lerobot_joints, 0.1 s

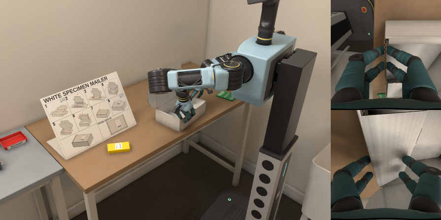R joints 52 38 -82 115 39 -73 -10, 437 -59 70, 35 17 -92, 1 98 19, 57, tips 19 -35 131, 19 38 131, -19 35 131, -19 -35 131. L joints 88 47 -121 122 73 -52 -103, 349 113 58, 0 -21 -98, 100 -2 0, 0, tips 18 6 130, 19 -6 130, -19 -6 130, -19 6 130. Torso joints 800. Base. Camera -428 1284 991, 52 -67 -53, -78 -62 1
{"right_j1.pos": 52.3, "right_j2.pos": 38.3, "right_j3.pos": -81.8, "right_j4.pos": 114.7, "right_j5.pos": 39.0, "right_j6.pos": -73.1, "right_j7.pos": -9.8, "right_grip.pos": 51, "right_thumb_x.pos": 18.9, "right_thumb_y.pos": -35.4, "right_thumb_z.pos": 131.2, "right_index_x.pos": 18.6, "right_index_y.pos": 38.3, "right_index_z.pos": 130.7, "right_middle_x.pos": -18.6, "right_middle_y.pos": 35.3, "right_middle_z.pos": 131.2, "right_ring_x.pos": -18.6, "right_ring_y.pos": -35.4, "right_ring_z.pos": 131.1, "left_j1.pos": 88.3, "left_j2.pos": 46.6, "left_j3.pos": -121.1, "left_j4.pos": 121.6, "left_j5.pos": 73.5, "left_j6.pos": -51.8, "left_j7.pos": -102.8, "left_grip.pos": 0, "left_thumb_x.pos": 18.4, "left_thumb_y.pos": 5.7, "left_thumb_z.pos": 129.7, "left_index_x.pos": 18.6, "left_index_y.pos": -6.4, "left_index_z.pos": 130.0, "left_middle_x.pos": -18.6, "left_middle_y.pos": -6.2, "left_middle_z.pos": 130.3, "left_ring_x.pos": -18.6, "left_ring_y.pos": 6.0, "left_ring_z.pos": 130.1, "t1.pos": 800.1, "forward.pos": 0.0, "left.pos": 0.0, "turn_left.pos": 0.0}

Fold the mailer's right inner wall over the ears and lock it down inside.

{"right_j1.pos": 51.2, "right_j2.pos": 34.2, "right_j3.pos": -87.2, "right_j4.pos": 114.3, "right_j5.pos": 23.5, "right_j6.pos": -78.4, "right_j7.pos": -4.1, "right_grip.pos": 45, "right_thumb_x.pos": 18.9, "right_thumb_y.pos": -32.8, "right_thumb_z.pos": 131.2, "right_index_x.pos": 18.6, "right_index_y.pos": 33.3, "right_index_z.pos": 130.7, "right_middle_x.pos": -18.6, "right_middle_y.pos": 32.6, "right_middle_z.pos": 131.2, "right_ring_x.pos": -18.6, "right_ring_y.pos": -32.5, "right_ring_z.pos": 131.1, "left_j1.pos": 87.8, "left_j2.pos": 46.0, "left_j3.pos": -121.3, "left_j4.pos": 120.8, "left_j5.pos": 73.3, "left_j6.pos": -51.5, "left_j7.pos": -102.9, "left_grip.pos": 0, "left_thumb_x.pos": 18.4, "left_thumb_y.pos": -18.2, "left_thumb_z.pos": 113.9, "left_index_x.pos": 18.6, "left_index_y.pos": 27.7, "left_index_z.pos": 103.9, "left_middle_x.pos": -18.6, "left_middle_y.pos": 28.6, "left_middle_z.pos": 102.5, "left_ring_x.pos": -18.6, "left_ring_y.pos": -28.1, "left_ring_z.pos": 104.2, "t1.pos": 799.5, "forward.pos": 0.0, "left.pos": 0.0, "turn_left.pos": 0.0}
